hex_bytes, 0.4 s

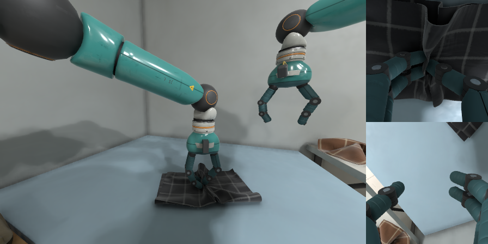R 288 38 348, 1 100 0, -70 1 71, 59, tips 0 -39 146, 12 38 147, -12 38 147. L 56 218 323, 1 100 0, 100 -1 1, 0, tips 0 6 142, 12 -9 145, -12 -9 145. Base. Head -5 8. Camera 196, 0 14 99, 100 0 0

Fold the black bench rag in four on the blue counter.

8008008008008008008648008008008008008008008008007FA80279C800800800FFF800800800800800800800800800800800800800800
